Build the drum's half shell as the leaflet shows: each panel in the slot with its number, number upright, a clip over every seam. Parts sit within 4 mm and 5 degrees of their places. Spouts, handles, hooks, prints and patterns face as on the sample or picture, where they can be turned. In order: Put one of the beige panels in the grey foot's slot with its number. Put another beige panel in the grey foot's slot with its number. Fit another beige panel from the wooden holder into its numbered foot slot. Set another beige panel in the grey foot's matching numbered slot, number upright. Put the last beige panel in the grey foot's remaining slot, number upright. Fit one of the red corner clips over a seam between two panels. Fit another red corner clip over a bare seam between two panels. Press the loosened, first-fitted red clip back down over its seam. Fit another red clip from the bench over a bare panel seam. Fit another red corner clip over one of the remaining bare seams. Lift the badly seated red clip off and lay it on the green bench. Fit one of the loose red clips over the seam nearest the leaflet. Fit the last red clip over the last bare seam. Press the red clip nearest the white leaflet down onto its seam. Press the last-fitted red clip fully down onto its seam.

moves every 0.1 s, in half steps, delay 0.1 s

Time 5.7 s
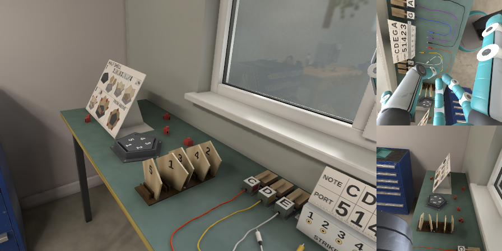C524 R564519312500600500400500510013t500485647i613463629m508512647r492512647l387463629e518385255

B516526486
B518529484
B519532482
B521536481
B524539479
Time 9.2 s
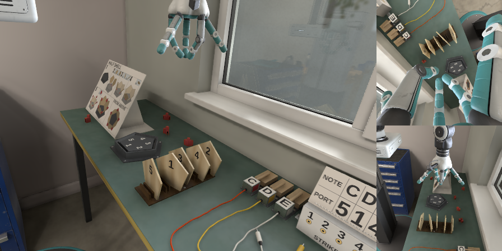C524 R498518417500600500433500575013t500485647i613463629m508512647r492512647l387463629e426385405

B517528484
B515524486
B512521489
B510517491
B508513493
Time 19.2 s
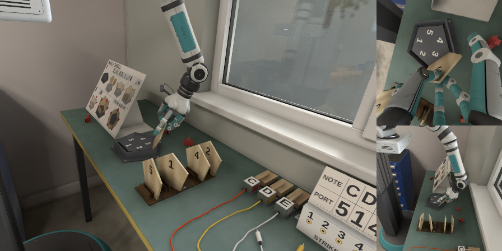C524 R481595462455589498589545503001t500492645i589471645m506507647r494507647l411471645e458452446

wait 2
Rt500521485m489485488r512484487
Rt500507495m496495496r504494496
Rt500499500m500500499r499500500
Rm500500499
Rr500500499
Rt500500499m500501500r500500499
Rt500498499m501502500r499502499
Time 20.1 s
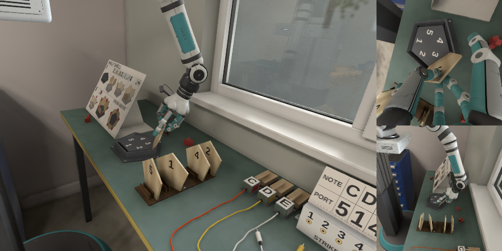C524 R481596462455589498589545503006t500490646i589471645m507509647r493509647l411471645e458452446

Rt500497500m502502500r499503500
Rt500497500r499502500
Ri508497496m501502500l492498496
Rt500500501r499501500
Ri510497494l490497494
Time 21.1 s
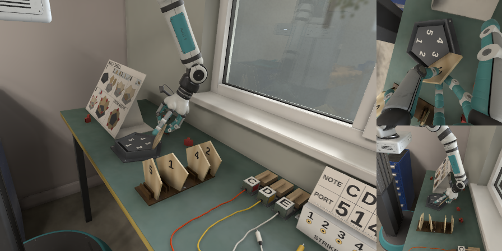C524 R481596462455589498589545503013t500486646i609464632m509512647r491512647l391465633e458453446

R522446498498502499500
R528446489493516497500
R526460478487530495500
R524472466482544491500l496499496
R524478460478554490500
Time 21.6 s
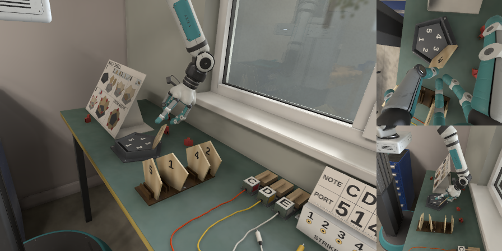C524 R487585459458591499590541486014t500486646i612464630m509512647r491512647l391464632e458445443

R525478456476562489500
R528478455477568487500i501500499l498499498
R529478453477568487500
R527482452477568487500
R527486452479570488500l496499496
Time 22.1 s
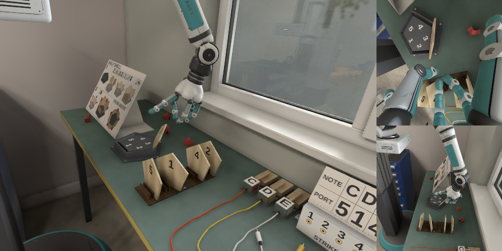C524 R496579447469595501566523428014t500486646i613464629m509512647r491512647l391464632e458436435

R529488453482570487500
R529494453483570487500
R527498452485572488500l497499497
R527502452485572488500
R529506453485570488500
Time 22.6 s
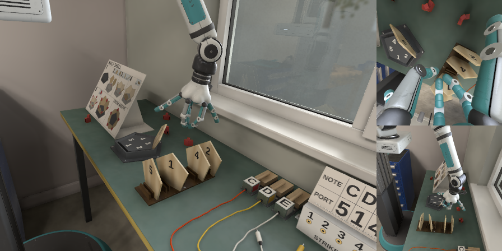C524 R504578434482598503506504400014t500486646i613464629m509512647r491512647l390464632e458432427

R529510453487572489500
R526512454490572488500l496499496
R525514456492568486500
R524514460494562489500
R520514465495554490500
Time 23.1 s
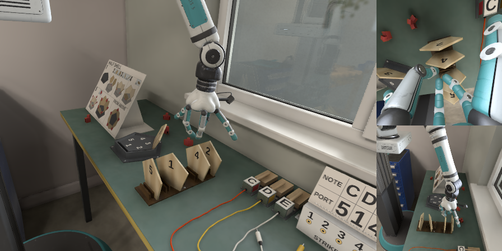C524 R513582421494600501443497418014t500486646i613464629m509512647r491512647l389464631e459434420

R516514470497544490500
R510520478498530493500
R505524487500520496500
R500518494499510497500
hold
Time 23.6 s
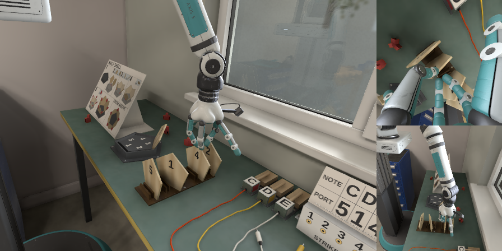C524 R517588415500600501419500441014t500486646i613464629m509512647r491512647l389464631e461439416

R497498501
hold
hold
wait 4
R496512500
R496526500
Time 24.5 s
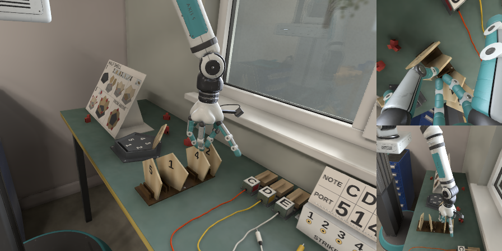C524 R517588415500600500419500441014t500486646i613464629m509512647r491512647l389464631e461440416

R496530500
R498526499500500500500
R496526500
R497522501
R498512499
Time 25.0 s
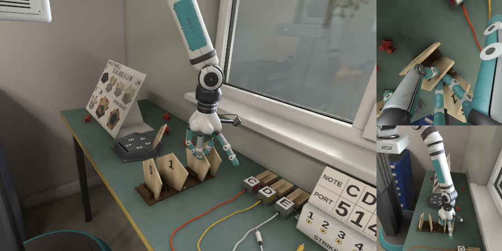C524 R516597415500600500419500441014t500486646i613464629m509512647r491512647l389464631e462447416

R498502499
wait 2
Rt500503500m498497500r502497500l498499498
Rt500504500m497496500r503496500
Rt500504500m497495500r503496500
Rt500504500m497495499r504495499
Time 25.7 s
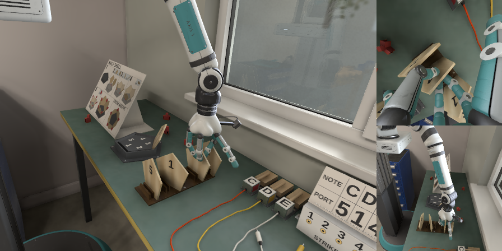C524 R516598415500600500419500441009t500488646i613464629m507511647r492510647l389464631e462448416

Rt500501500m496494501r504495500
Rt500505497i499500501m496495497r504495497
Rt500516490i497501503m490488489r510488490l501500501
Rt500525481i494502505m485481481r515481482l504501503
R498482499t500527478i494502505m484479479r516480480l506502505
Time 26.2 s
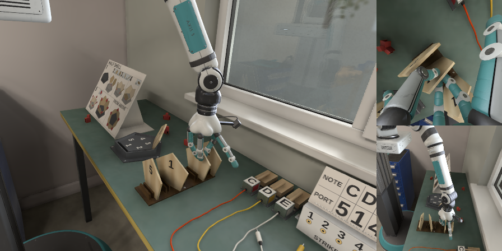C524 R516598415500600500419500441003t500490646i612464630m506507648r494507647l389464631e462448416

R498452499t500527479i494502505m484479480l506502505
R496426509499496502500t500526480i494502505r515479481l506502505
R492414527495486507500i494502504l506502505
R483410549491476512500i494502504
R472408568487470517500i493502504
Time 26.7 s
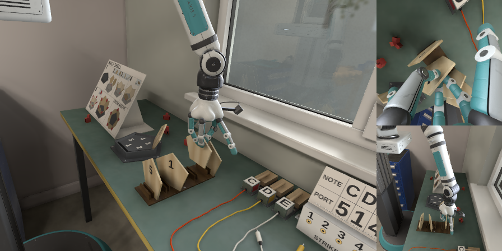C524 R516584417498600499422497437001t500492645i603467637m506507647r494507646l398467638e460436418

R449420577487472518500i493502504m484479481
R425440574489482517500i493502504
R406472562494498515500
R394504547498512512500i495502503r516479481
R395528546498514510500
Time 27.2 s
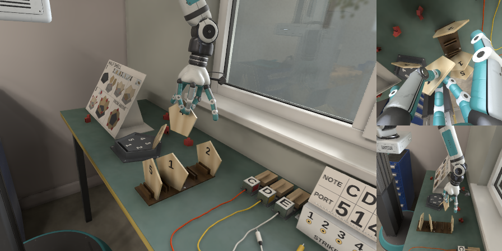C524 R500566436485598487437481425001t500492645i593470643m506507647r494507646l400468640e453420433

R406538561498506510500
R420544581494492510500
R435544597489478511500
R448540609486468510500
R460538615485462507500
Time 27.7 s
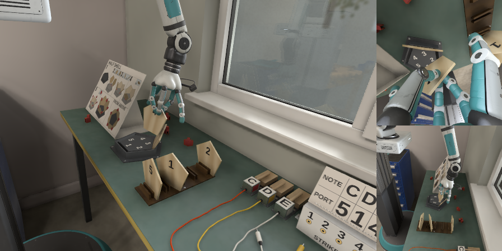C524 R476577455476595481440470425001t500492645i590471645m506507647r494507646l400468640e450425450

R470536613486460503500
R477532605487462501500
R485530584487468499500
R489530556493476497500
R493522529497486497500
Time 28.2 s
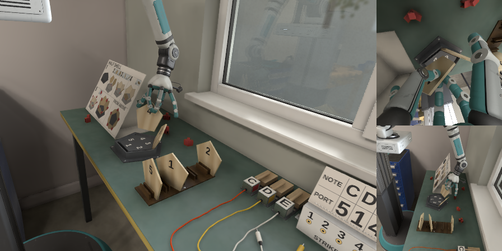C524 R468586484484590460470456415001t500492645i590471645m506507647r494507646l400468640e440442475

R496510509
hold
hold
hold
hold
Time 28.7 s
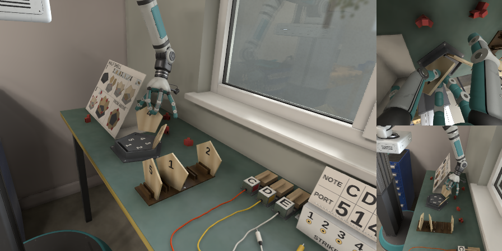C524 R467590488487590457475455414001t500492645i590471645m506507647r494507646l400468640e437446479

R501498496
R502498494
R502498494
hold
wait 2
R498506489497500503500
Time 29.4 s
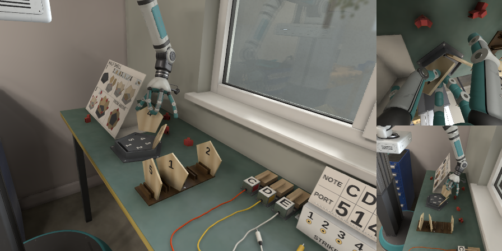C524 R468590488487590457475456414001t500492645i590471645m506507647r494507646l400468640e438446478

R494514481494500504500
R494518483
R497520490
R499520491
R497520490
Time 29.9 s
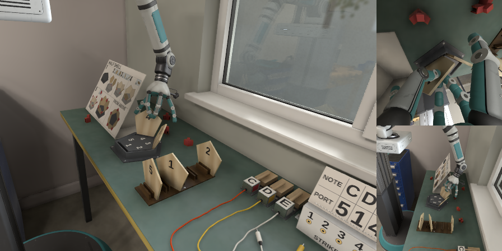C524 R467594485486588455475453415001t500492645i590471645m506507647r494507646l400468640e439450478

R497520490
R499518491i499500500m485480482
R498512493
hold
hold
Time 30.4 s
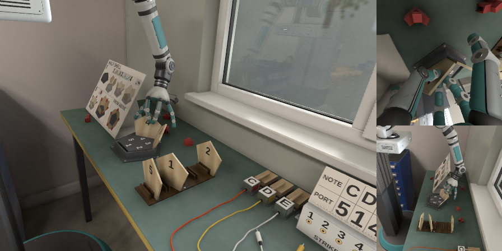C524 R466599483486588455475453415001t500492645i589471645m506507647r494507646l400468640e439454478

Rt500520485m488484487r512484486
Rt500507496m496494496r504494496
Rt500499500m500501500r500501500
hold
Rt500500499m500500499r500500499
Rt500500499m500500499r500500499
Rt500498499m501502499r499502499
Rt500497500r499502500
Rt500497500
Ri509497495m501502500r499502500l495498496
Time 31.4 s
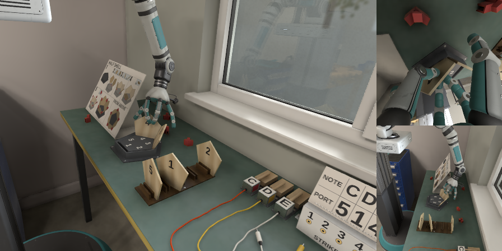C524 R466599483486588455475453415009t500488645i589471645m508510646r492510646l400468640e439454478

Rt500500501i513496493l494498495
Rt500500501i517494490l493498495
Rt500499501i514495490l492497493
Ri510497492l493498494
Rl495498495
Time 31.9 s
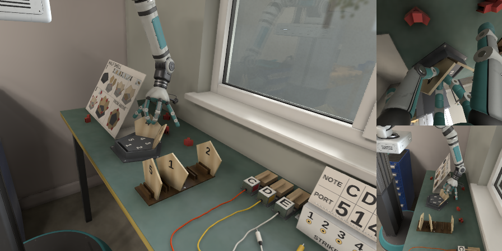C524 R466599483486588455475453415013t500486646i607465634m509512646r491512646l393465634e439454478

R502492501i502499498l497499497
R505468510i502499498
R510446519
R528442506504508500500
R549450482511518500500
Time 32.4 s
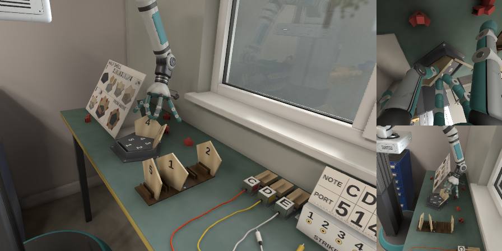C524 R468593486486588455475453415013t500485646i607465634m509512646r491512646l388463629e439450478

R575470449516526498500i504499497
R594490422520532493500
R598498411523536490500
R598496411522534487500i503499497
R594496410518532486500
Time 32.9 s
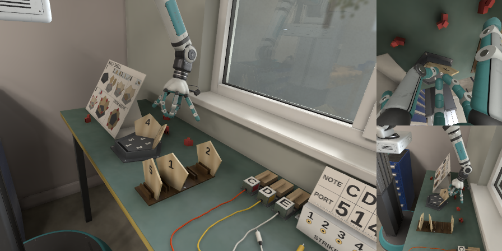C524 R489587473481595474452468418013t500485646i610464632m509512646r491512646l388463629e450443460

R593496409517530483500
R589496408515530482500
R584492404513528482500
R564490398510524485500
R546486398507518488500
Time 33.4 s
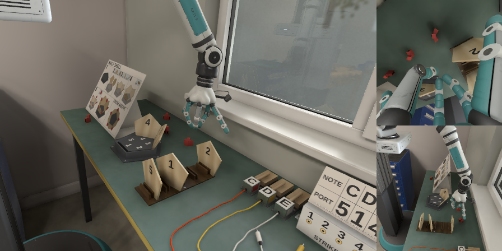C524 R514586448491599494427490433013t500485646i612464629m509512646r491512646l388463629e459442437

R530486409504508489500
R522490431504502491500
R510494463502500494500
hold
R497498501
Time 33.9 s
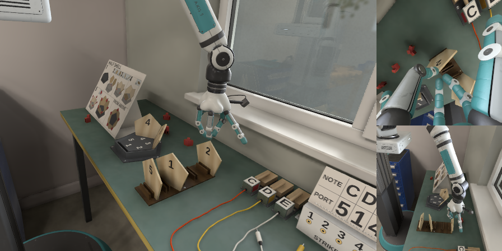C524 R523584427499600500421500439013t500485646i613463629m509512646r491512646l388463629e461440423

hold
hold
hold
R497498501
R495498502
hold
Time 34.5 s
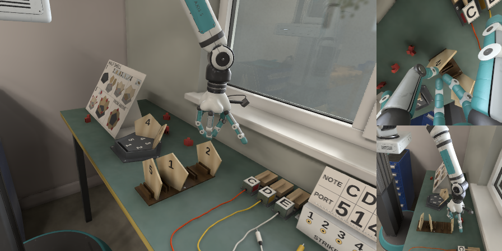C524 R523584427500600500421500439013t500485646i613463629m509512646r491512646l388463629e461440423

hold
hold
R498518499
R498538499
R498544499
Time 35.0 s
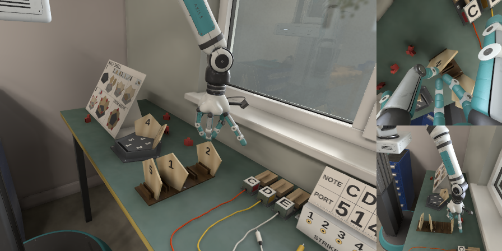C524 R523587427499600500421499439013t500485646i613463629m509512646r491512646l388463629e461442423

R498536499
R496522500
hold
hold
hold
Rt500501500m499499500r501499500
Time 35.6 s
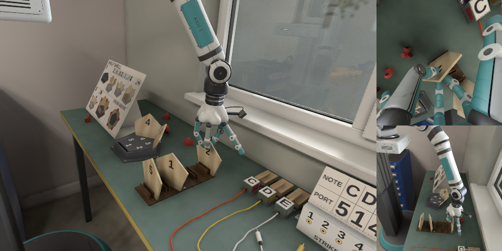C524 R523593427499600500421499439013t500485646i613463629m509512646r491512646l388463629e462449423

Rt500505500m497496500r502496500
hold
Rt500505500m497496500r503496500
Rt500505500m497496500r504496500
R498498499t500501499m499499499r501499499
Rt500511493i497501502m493491493r507492493l502501502
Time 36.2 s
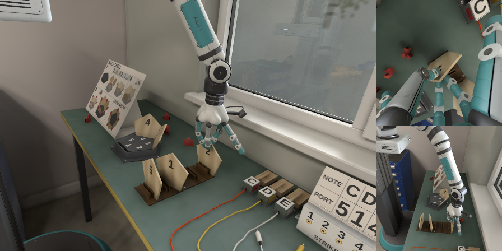C524 R523593427500600500421500439005t500490648i613463629m507509648r493509648l388463629e462449424

Rt500521484i494502505m487483485r512484486l505502505
R498492499t500527478i494502505m484479480r516480481l506502505
R498464499t500526479i494502505m485480481l506502505
R496436500502496501500t500525480i494502505m485480482l506502505
R478436500506486502500i494502504l506502505
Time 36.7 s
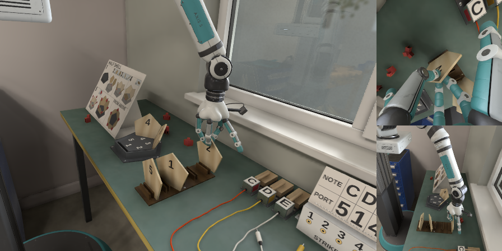C524 R523589427500600500421500439001t500492645i605466635m506507646r494507646l394466635e462446423

R458454499509474505500i494502504l506502504
R445474498514462508500i494502504l506502504
R439488498517456506500i493502504l505501503
R434494498518456505500i493502504l505502503
R432494498519456505500i493502504
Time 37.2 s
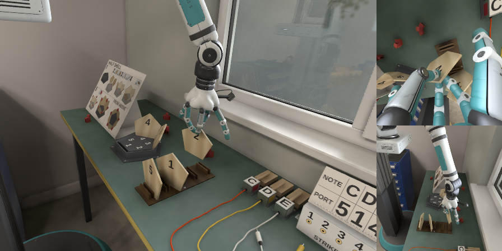C524 R510580427493599510444505417001t500492645i596469642m506507646r494507646l403468641e459433420

R432494498520456503500i495502503l504501502
R432494498520458499500
R432496498520460497500l503501501
R432494498521460495500
R434494498520460493500i499500500l503501501
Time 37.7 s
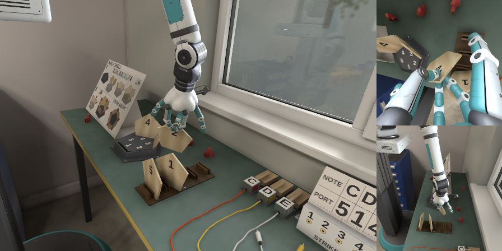C524 R492579427487596525480522404001t500492645i590471645m506507646r494507646l408470644e457427415

R434494498521462491500
R432494498521464491500
R432496500519464490500
R432506504518466487500
R437516508518470487500
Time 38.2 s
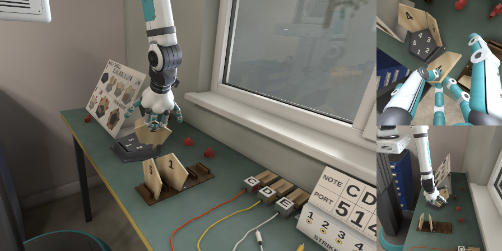C524 R474578428485592537516539410001t500492645i589471645m506507646r494507646l410471645e455423408

R451534516512480492500
R468544522506490496500
R485530516
R496510505
hold
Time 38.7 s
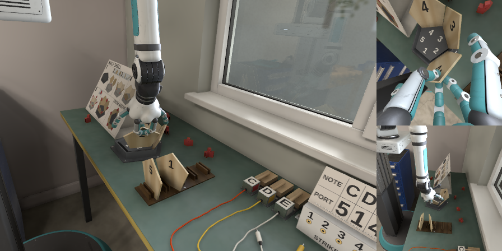C524 R465586432485589542530545416001t500492645i589471645m506507646r494507646l410471645e457429407

hold
R496510505
R495522509
R495522507
R496520505
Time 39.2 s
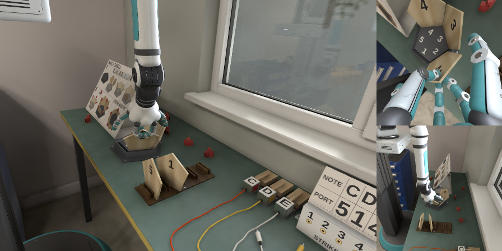C524 R464589433484589542530545416001t500492645i589471645m506507646r494507646l410471645e458432408

R495518507
R492518510
R493518512
R493516512
Rt500525480r514480483
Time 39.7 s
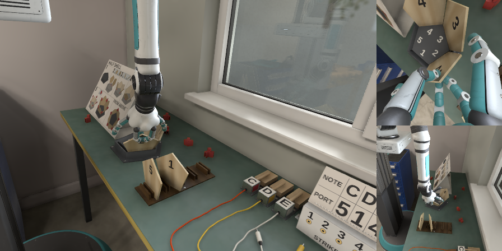C524 R463595436484589542530545416001t500492645i589471645m506507646r494507646l410471645e460437410

R496500500
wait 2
R497500501t500520486m489485488r511485488
Rt500507496m496494497r504495497
Rt500499500m500501500r499500500
hold
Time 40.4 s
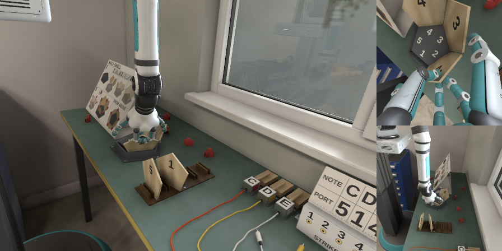C524 R463596436485590542530545416002t500492646i589471645m506508646r494508646l410471645e460438411

Rt500500499m500500499r500500499
Rt500500499m500500499r500501499
Rt500498499m501502499r499502499
hold
R498498499
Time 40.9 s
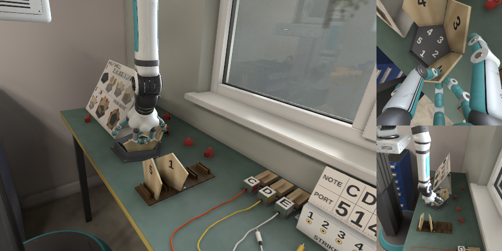C524 R463596436485589542530545416007t500489645i589471645m507510646r492510646l410471645e460438411

Rt500499501i509497495m501501501r500501501l491497496
Rt500498501i513496492m501501501r500501501l485495491
Rt500498501i513496492l485495491
Ri512496492m500501500l489496492
Ri509497494l491497493
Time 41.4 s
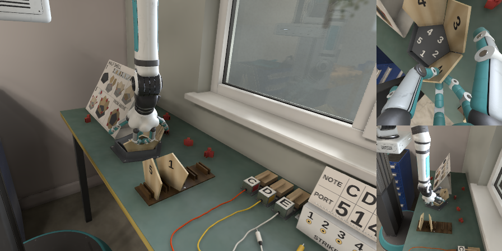C524 R463596436485589542530545416012t500486646i600468639m508511646r492511646l397467637e460438411

Ri507498495l494498495
R500482494i506498495
R505454481r499501500
R509446471500490496500l499500499
R508464469495474490500l499500499
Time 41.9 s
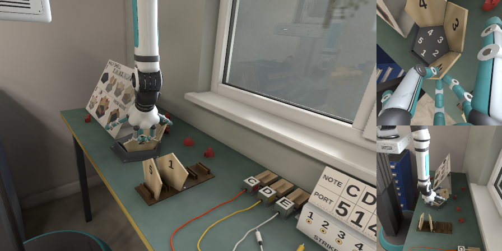C524 R464591434485589542530545416013t500486646i611464631m508512646r492512646l388463630e459434409

R508484469491458484500
R508496467490446481500i501500499
R509502465491436479500
R510504463490430477500
R511504461490428477500
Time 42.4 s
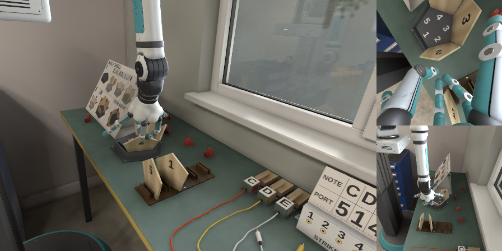C524 R466587425484594529568532434013t500486646i613464629m508512646r491512646l387463629e457428408

R509504459489428479500
R509504459490428481500
R509504459489426483500
R509504459489428483500
R509504459491432484500
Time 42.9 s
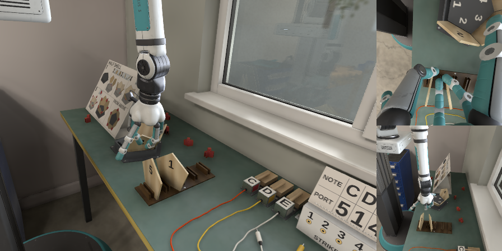C524 R470589413489599510599511494013t500486646i613464629m508512646r491512646l387463629e456427409

R506504462494438487500
R504502467495446490500
R504502474495458492500
R503502480497468492500
R501500487498480495500
